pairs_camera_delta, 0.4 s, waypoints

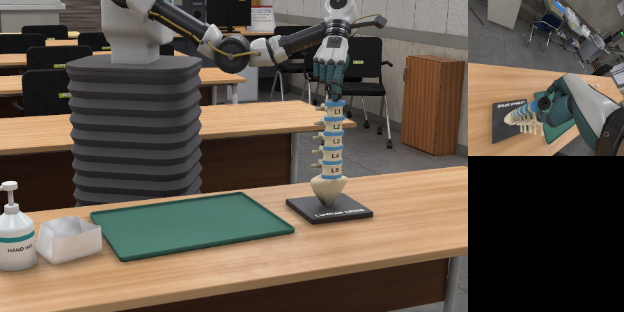R 249 -153 1592, -1 97 26, -31 24 -92, 22, tips 15 21 124, 15 73 125, 7 44 73, -10 40 63, -22 39 58. Base. Camera 575, 1 -97 -26

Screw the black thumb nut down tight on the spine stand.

position x=+0 y=+0 z=+0 rotation rx=+0.2 ry=-14.4 rz=-4.4 grip=+1 thumb thumb_x=+0 thumb_y=+0 thumb_z=+0 index index_x=+0 index_y=-1 index_z=+0 middle middle_x=+0 middle_y=+0 middle_z=+1 ring ring_x=+0 ring_y=+0 ring_z=+4 little little_x=+0 little_y=+0 little_z=+2 | base forward=+0 left=+0 turn_left=+0.0
